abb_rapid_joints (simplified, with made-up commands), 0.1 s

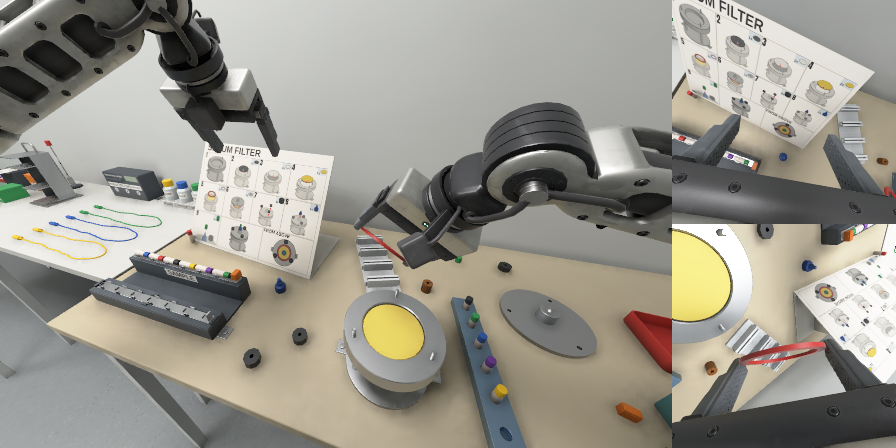R joints 98 27 -80 115 -102 68 -81, 423 46 197, 40 50 -77, -1 84 54, 89. L joints 119 62 -80 108 -95 101 -127, 461 312 315, 56 12 -82, 18 -98 -2, 97. Torso joints 309. Base. Head 19 32. Camera 125 29 405, 81 27 -52, 32 -95 0
T_ROB_R: MoveAbsJ [98.5,27.4,-79.8,115.4,-102.2,68.3,-81.2], v10, fine, tool0;
T_ROB_R: g_MoveTo 89.0;
T_ROB_L: MoveAbsJ [119.2,62.4,-80.2,108.2,-95.5,100.9,-127.3], v10, fine, tool0;
T_ROB_L: g_MoveTo 96.8;
Set_torso [309.4];
Set_base [0.0,0.0,0.0];
Set_head [18.7,31.6];

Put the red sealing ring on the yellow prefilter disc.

T_ROB_R: MoveAbsJ [98.1,32.8,-82.7,123.9,-104.1,63.0,-102.3], v400, fine, tool0;
T_ROB_R: g_MoveTo 86.2;
Set_base [-0.1,-0.1,0.0];
